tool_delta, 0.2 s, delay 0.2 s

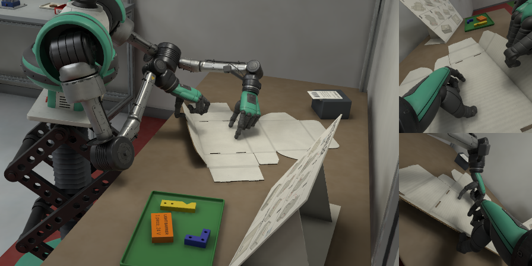R 5 687 1513, 14 99 3, 98 -14 14, 29, tips 16 17 106, 16 78 108, 6 43 75, -10 40 66, -22 39 60. L 149 732 1524, -36 93 -6, -16 0 99, 48, tips 16 -5 124, 16 -91 125, 6 -44 70, -10 -41 62, -22 -40 56. Base. Camera 748, 2 44 90, 100 -4 0

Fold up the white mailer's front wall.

R499473507508500500499t500499500i500500500m500500500r500501500l500500500 L497502518497502499497t499499500i500503500m500500501r500500501l500500501 B500500500
